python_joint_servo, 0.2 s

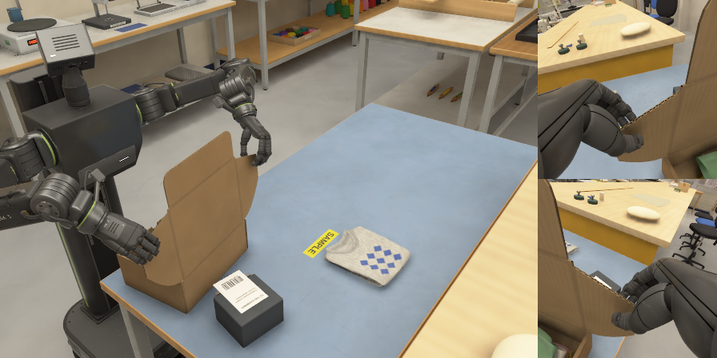R joints 102 54 -84 85 103 -59 34, 609 -202 260, -5 50 -87, 99 14 2, 16, tips 13 24 105, 18 52 105, 3 53 105, -10 52 102, -23 57 92. L joints 110 59 -90 111 80 -61 78, 554 167 260, 12 -49 -86, -98 -18 -3, 17, tips 13 -23 104, 18 -53 105, 3 -52 105, -11 -53 102, -24 -55 92. Torso joints 617. Base. Camera 1283 -582 882, -56 62 -55, 76 65 -4
right.servo_j([1.785, 0.936, -1.474, 1.487, 1.799, -1.029, 0.585])
right.gripper.move(0.016)
right.move_thumb(0.013, 0.024, 0.105)
right.move_index(0.018, 0.052, 0.105)
right.move_middle(0.003, 0.053, 0.105)
right.move_ring(-0.010, 0.052, 0.102)
right.move_little(-0.023, 0.057, 0.092)
left.servo_j([1.914, 1.031, -1.575, 1.940, 1.388, -1.061, 1.364])
left.gripper.move(0.017)
left.move_thumb(0.013, -0.023, 0.104)
left.move_index(0.018, -0.053, 0.105)
left.move_middle(0.003, -0.052, 0.105)
left.move_ring(-0.011, -0.053, 0.102)
left.move_little(-0.024, -0.055, 0.092)
torso.move(0.617)
base.move(0.000, 0.000, 0.000)

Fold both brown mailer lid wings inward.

right.servo_j([1.782, 0.939, -1.471, 1.493, 1.800, -1.024, 0.577])
right.gripper.move(0.006)
right.move_thumb(0.013, 0.029, 0.105)
right.move_index(0.018, 0.047, 0.105)
right.move_middle(0.003, 0.048, 0.105)
right.move_ring(-0.010, 0.046, 0.102)
right.move_little(-0.023, 0.051, 0.092)
left.servo_j([1.919, 1.027, -1.577, 1.946, 1.380, -1.075, 1.378])
left.gripper.move(0.009)
left.move_thumb(0.013, -0.027, 0.104)
left.move_index(0.018, -0.048, 0.105)
left.move_middle(0.003, -0.047, 0.105)
left.move_ring(-0.011, -0.048, 0.102)
left.move_little(-0.024, -0.048, 0.092)
